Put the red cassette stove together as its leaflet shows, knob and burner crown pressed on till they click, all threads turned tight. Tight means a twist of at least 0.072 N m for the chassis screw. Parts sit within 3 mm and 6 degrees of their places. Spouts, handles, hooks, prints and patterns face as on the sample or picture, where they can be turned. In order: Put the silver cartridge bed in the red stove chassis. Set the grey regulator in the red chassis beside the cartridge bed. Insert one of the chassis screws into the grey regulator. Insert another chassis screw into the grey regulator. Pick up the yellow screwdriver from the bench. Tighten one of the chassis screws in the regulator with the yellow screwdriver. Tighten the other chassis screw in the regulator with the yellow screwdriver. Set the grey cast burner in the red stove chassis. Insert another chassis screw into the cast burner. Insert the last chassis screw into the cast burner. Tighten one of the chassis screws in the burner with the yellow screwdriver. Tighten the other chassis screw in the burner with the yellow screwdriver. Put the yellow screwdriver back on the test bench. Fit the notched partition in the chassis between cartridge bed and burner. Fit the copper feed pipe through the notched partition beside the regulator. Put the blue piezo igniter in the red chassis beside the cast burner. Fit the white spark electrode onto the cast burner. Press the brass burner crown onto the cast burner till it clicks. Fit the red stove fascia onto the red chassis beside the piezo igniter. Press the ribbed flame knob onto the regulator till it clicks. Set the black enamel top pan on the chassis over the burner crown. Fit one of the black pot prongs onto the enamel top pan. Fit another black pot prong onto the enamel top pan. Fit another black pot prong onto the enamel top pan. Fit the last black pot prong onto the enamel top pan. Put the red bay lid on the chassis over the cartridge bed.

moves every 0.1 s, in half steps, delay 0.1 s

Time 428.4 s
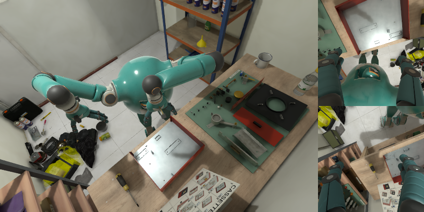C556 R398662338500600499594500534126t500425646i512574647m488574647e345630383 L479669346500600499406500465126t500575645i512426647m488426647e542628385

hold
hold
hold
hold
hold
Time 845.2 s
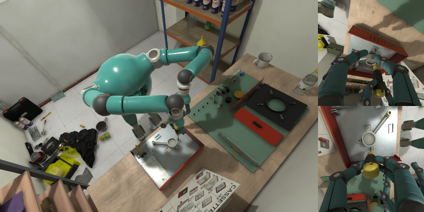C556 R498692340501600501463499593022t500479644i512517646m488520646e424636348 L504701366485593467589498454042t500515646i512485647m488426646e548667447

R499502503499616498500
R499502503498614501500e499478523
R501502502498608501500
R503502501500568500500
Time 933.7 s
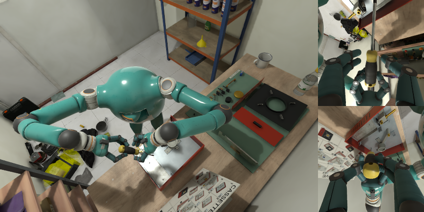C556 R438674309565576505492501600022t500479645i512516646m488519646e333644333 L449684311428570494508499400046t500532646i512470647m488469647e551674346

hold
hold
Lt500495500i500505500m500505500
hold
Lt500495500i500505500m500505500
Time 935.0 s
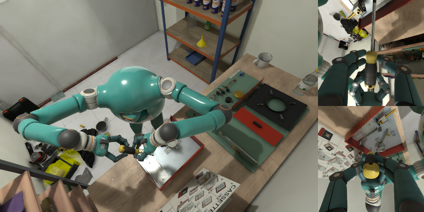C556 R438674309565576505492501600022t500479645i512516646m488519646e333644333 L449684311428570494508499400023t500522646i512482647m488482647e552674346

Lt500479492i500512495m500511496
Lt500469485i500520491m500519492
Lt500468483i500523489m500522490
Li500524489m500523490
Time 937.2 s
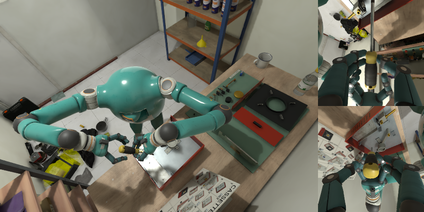C556 R437673309565576505492501600055t500463645i512536647m488536646e332644334 L449684311428570494508499400018t500519645i512483646m488483646e552674346

R472466499
R465460497
R463458497
R468464498
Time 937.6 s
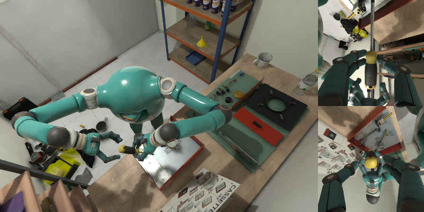C556 R430665309565576505492501600055t500463645i512536647m488536646e329643337 L449684311428570494508499400018t500519645i512483646m488483646e552674346

R478474497
R487484498
hold
hold
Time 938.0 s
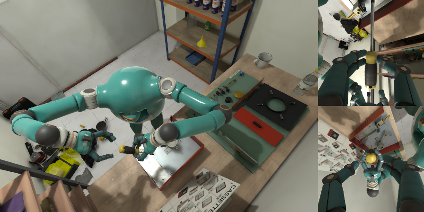C556 R426661309565576505492501600055t500463645i512536647m488536646e328643338 L449684311428570494508499400018t500519645i512483646m488483646e552674346

hold
R490504501501506502500t500491500i500508500m500509500 L496502493501506496500
R474508504500514506500t500483500i500517500m500517500 L489508485501512491500
R447516507498526513500t500476500i500524500m500524500e467492540 L476520472501522483500
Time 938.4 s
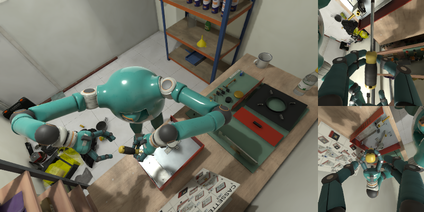C556 R424662309564577502497501600070t500455646i512543647m488543647e325643340 L448685309430572498503500400018t500519645i512483646m488483646e549674343

R425524510500538519500t500475500i500526500m500525500 L467530462500532473500
R409528513502546525500t500480501i500519501m500519501 L458538455497540465500
R402532515504550526500i500515499m500515499 L454546448495544464500
R402532515506550525500t500492499 L453552446490546463500
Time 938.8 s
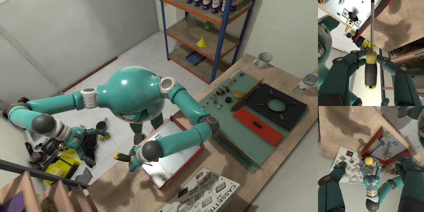C556 R405668312548586484529501596124t500429646i512571647m488570647e315643352 L440694300451586514474501403018t500519645i512483646m488483646e528673328

R402532515510550524500t500496499 L454558448486546463500
R401532513512552523500m500501500 L454562450481546466500t500470485i500525489
R403532513514552523500 L454566450479546469500
R403532513518550522500 L457572451476544470500
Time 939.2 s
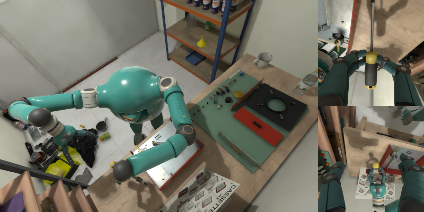C556 R383676315525594478563501577126t500425645i512574647m488574646e308647360 L431708289481597515442501418018t500519645i512483646m488483646e502671320

R403532511519550519500 L457576453474542473500
R403532511520550517500 L466580461477534480500
R403534511523550513500 L477582474481526487500
R408532509523548512500 L489574485490514495500
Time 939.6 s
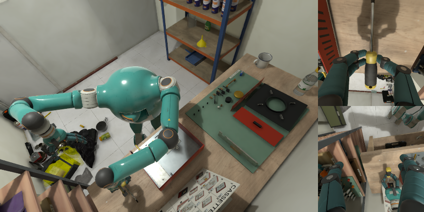C556 R361683317507599489588500548126t500425645i512574647m488574647e304653366 L424725280499600502423501436018t500519645i512483646m488483646e487675319

R418528508520542510500 L494560494496504499500
R441520507515530508500 L497544499
R466512505508518504500 L500528500
R484504503503508501500 L502514499500500500500
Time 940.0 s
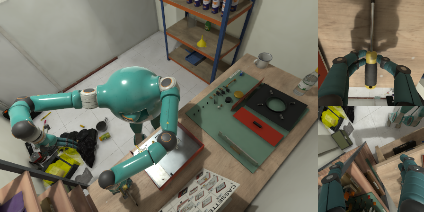C556 R348688319500600499596500527126t500425645i512574647m488574647e301656370 L423735279500600500422500438018t500519645i512483646m488483646e486680319

L500508500
hold
hold
hold
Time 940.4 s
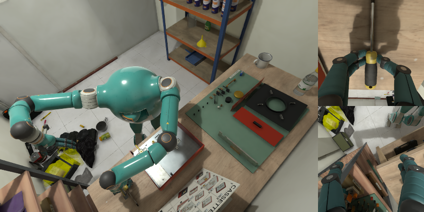C556 R346688319500600500597500525126t500425645i512574647m488574647e301657371 L423737279500600500422500438018t500519645i512483646m488483646e486681319

hold
hold
L502498499
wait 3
Lt500484494i500513495m500512495
Lt500499500i500501500m500501500
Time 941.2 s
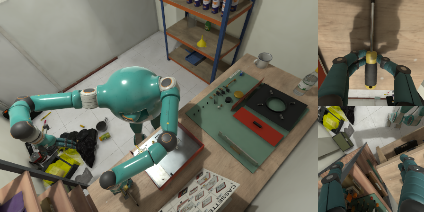C556 R347688319500600500597500525126t500425645i512574647m488574647e301657371 L423736279500600500422500438019t500519645i512483647m488483646e486681319

Lt500501500i500499500m500499500
Lt500502500i500498500m500498500
Lt500503500i500497500m500497500
Lt500507500i500491500m500492500
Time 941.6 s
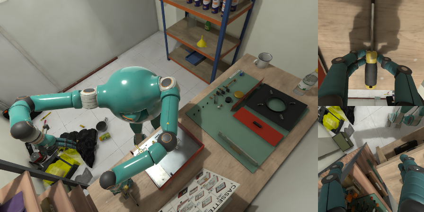C556 R347688319500600500597500525126t500425645i512574647m488574647e301657371 L423736279500600500422500438024t500522646i512481647m488481647e486681319

Lt500508500m500492500
Lt500505500
hold
hold
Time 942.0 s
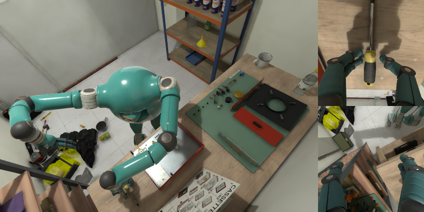C556 R347688319500600500597500525126t500425645i512574647m488574647e301657371 L423736279500600500422500438040t500529646i512472647m488472647e486681319

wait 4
L500498500
L500492500
L500482500
L500470500
L500462500
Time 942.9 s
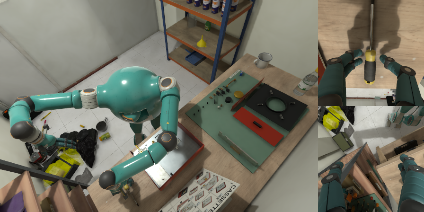C556 R347688319500600500597500525126t500425645i512574647m488574647e301657371 L423733279500600500422500438040t500529646i512472647m488472647e486679319

L500460500
L500470500
hold
L500498500
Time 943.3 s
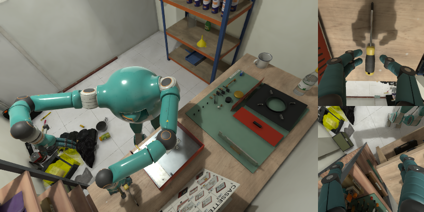C556 R347688319500600500597500525126t500425645i512574647m488574647e301657371 L423726279500600500422500438040t500529646i512472647m488472647e486675319

hold
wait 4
L498502501
hold
hold
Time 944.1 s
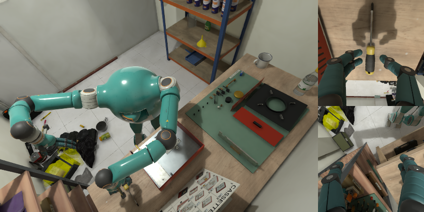C556 R347688319500600500597500525126t500425645i512574647m488574647e301657371 L423726279500600500422500438040t500529646i512472647m488472647e486675319

hold
L500486500
L500468500
R500500500 L500448500
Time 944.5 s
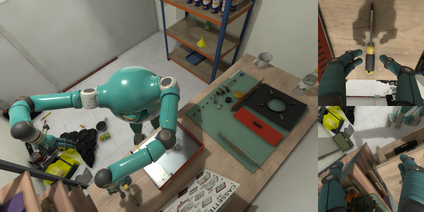C556 R347688319500600500597500525126t500425645i512574647m488574647e301657371 L423724279500600500422500438040t500529646i512472647m488472647e486675320

L500440500
L502446499
L500462500
L500480500
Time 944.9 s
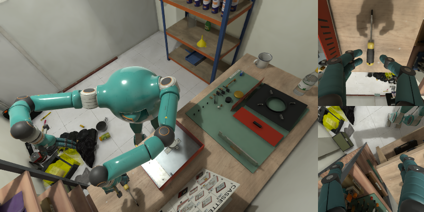C556 R347688319500600500597500525126t500425645i512574647m488574647e301657371 L423712279500600500422500438040t500529646i512472647m488472647e484668321

hold
hold
B500500501
B498503508
B496507522
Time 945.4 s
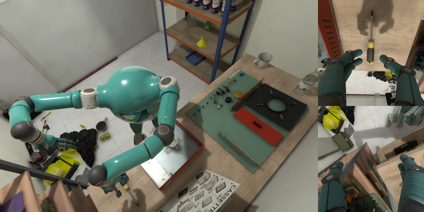C556 R347688319500600500597500526126t500425645i512574647m488574647e302657370 L424711280500600500422500437040t500529646i512472647m488472647e485667322

B494513538
R504498501501500502500 B491517551
B489520561
B488522567
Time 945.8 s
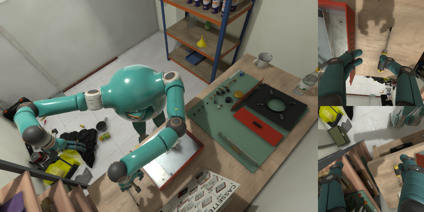C556 R369688312500600500592500540126t500425645i512574647m488574647e316656355 L451712284500600500432500426040t500529646i512472647m488472647e504667335

B487523570
B487523569
B488521563
B490517554
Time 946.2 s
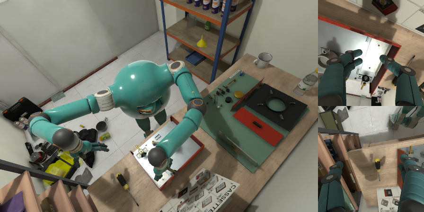C556 R401688308499600500582500558126t500425645i512574647m488574647e340656339 L487711298500600500449500414040t500529646i512472647m488472647e528667358

B493513541
B496509527
B498504512
hold
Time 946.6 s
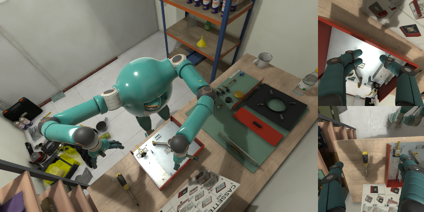C556 R415688308499600500576501565126t500425645i512574647m488574647e351656334 L501711306500600500457500410040t500529646i512472647m488472647e537667370

hold
hold
hold
hold
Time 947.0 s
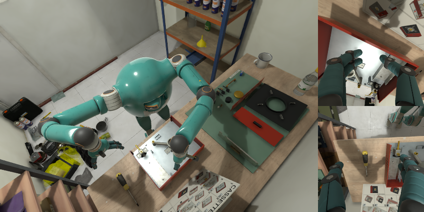C556 R414688308500600500576500565126t500425645i512574647m488574647e351656334 L500711306500600500457500410040t500529646i512472647m488472647e537667369

hold
hold
L507500502500494500500t500496500i500504500m500503500
L516500505500484500500t500494500i500506500m500505500
L532502508500468500500i500506500
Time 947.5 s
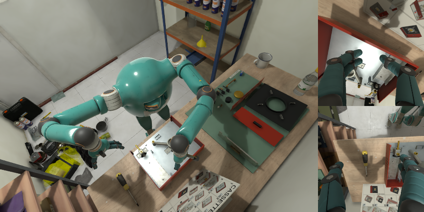C556 R414688308500600500576500565126t500425645i512574647m488574647e351656334 L501711306500600500460500408036t500527646i512474647m488474647e538667370

L547504510500454500500t500494500i500506500m500505500
L557504513500444500500t500499500i500502500m500501500
L561502514500438500500t500492498i500507498m500506499
L562502516500438500500t500499500i500501500m500503500
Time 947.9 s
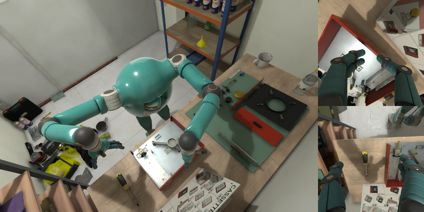C556 R414688308500600500576500565126t500425645i512574647m488574647e351656334 L510712308500600500489500401026t500522646i512479647m488478647e545668373

L562504516500438500500t500494498i500505498m500504499
L562504516500436500500t500502501i500499501m500500501
L562502516502436499500
L564502515502438499500i500498501
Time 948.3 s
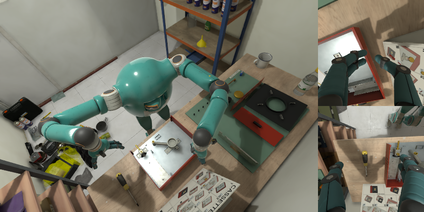C556 R414688308500600500576500565126t500425645i512574647m488574647e351656334 L526713312500600500542500409019t500518645i512482646m488481646e557668380

L564504515500436500500
L562504516500436500500
L562504516500438500500
L564502515499438498500
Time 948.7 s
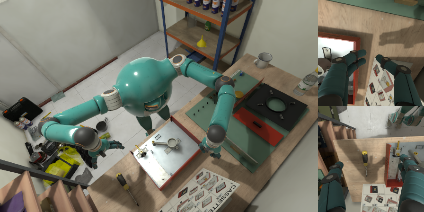C556 R414688308500600500576500565126t500425645i512574647m488574647e351656334 L540713316499600500580500439022t500520646i512481647m488481647e564668386

L564502515501436497500
L562504516502436499500
L562504516500436500500
L564502515500438500500
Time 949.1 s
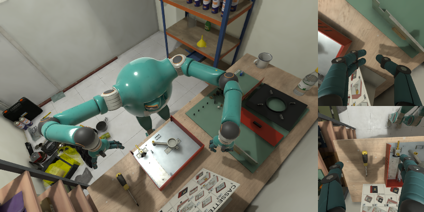C556 R414688308500600500576500565126t500425645i512574647m488574647e351656334 L553714319500600500599500484022t500520646i512481647m488481647e569668392

L564502515500438500500
L562504516500436500500
L561504514499438498500
L557504513499442498500
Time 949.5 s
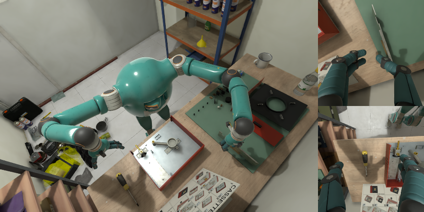C556 R414688308500600500576500565126t500425645i512574647m488574647e351656334 L567715322500600500595500532022t500520646i512481647m488481647e573669397

L551504513500448500500
L537504509500464500500
L520502504500480500500
L509502501500490500500
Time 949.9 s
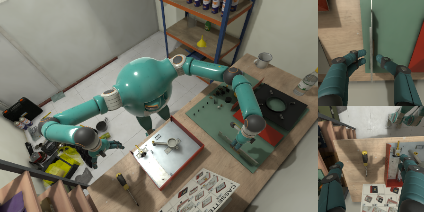C556 R414688308500600500576500565126t500425645i512574647m488574647e351656334 L577716325500600500580500561022t500520646i512481647m488481647e575669399

hold
hold
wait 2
L497510499
L497524499502500499500
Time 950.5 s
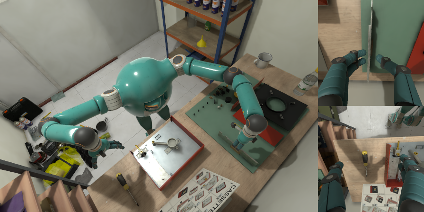C556 R414688308500600500576500565126t500425645i512574647m488574647e351656334 L578716325500600500578500563022t500520646i512481647m488481647e575669399

L497536499
L498538501
L500528500
L502516499
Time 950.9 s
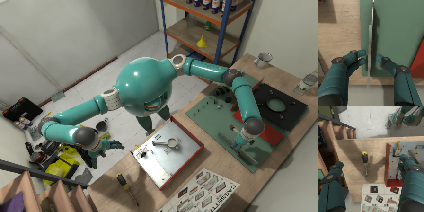C556 R414688308500600500576500565126t500425645i512574647m488574647e351656334 L577723325500600501578500563022t500520646i512481647m488481647e576673399

L500508500
hold
hold
hold
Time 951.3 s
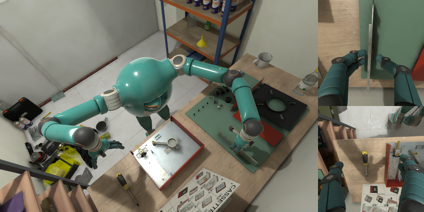C556 R414688308500600500576500565126t500425645i512574647m488574647e351656334 L577725325500600501578500563022t500520646i512481647m488481647e576673399

Lt500494500i500506500m500506500
hold
Lt500494500i500506500m500506500
Lt500494500i500506500m500506500
Lt500494500i500506500m500506500
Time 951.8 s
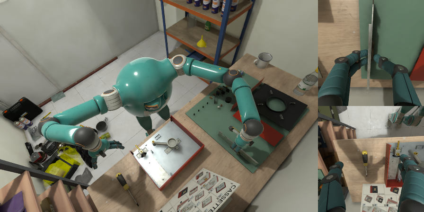C556 R414688308500600500576500565126t500425645i512574647m488574647e351656334 L577725325500600500578500563008t500513646i512488647m488487647e576673399

Lt500494500i500506500m500506500
Lt500494499i500506499m500507499
Lt500494497i500506497m500506497
Lt500483490i500514493m500513493
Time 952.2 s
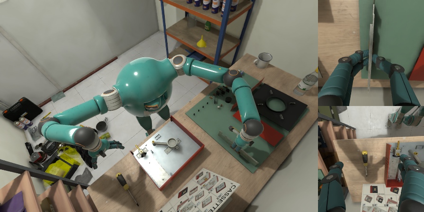C556 R414688308500600500576500565126t500425645i512574647m488574647e351656334 L577725325500600500578500563000t500509646i512492647m488493647e576673399

Lt500473483i500521488m500521488
Lt500472481i500522487m500522487
Li500522488m500522488
Lt500473482
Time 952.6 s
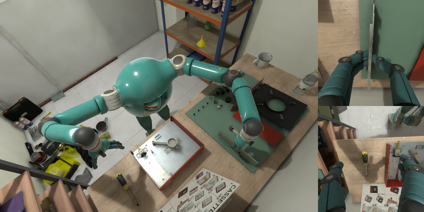C556 R414688308500600500576500565126t500425645i512574647m488574647e351656334 L577725325500600500578500563000t500507644i512494646m488494646e576673399

Lt500473483
hold
R500500500500496500500 L500498500
R503502501497490499500 L500494500
R507502502496478495500 L500488500
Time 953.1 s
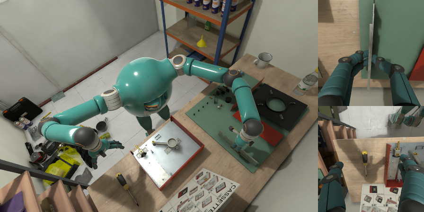C556 R414688308500600500575500567126t500425645i512574647m488574647e351656334 L577725325500600501578500563000t500506644i512494646m488494646e576673399

R509504503496462493500 L500484500
R512506505493450492500 L500478500
R515508506492444490500 L500474500
R515508506494442487500 L496474499
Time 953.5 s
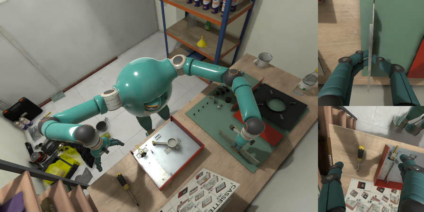C556 R417689309508600495546501589126t500425645i512574647m488574647e349658336 L577720325500600500578500563000t500506644i512494646m488494646e575671398

R514508504496442487500 L489476499
R514506504498440486500 L474474498
R514508504499440485500 L456468495
R513508502500442487500 L437460493498500501500
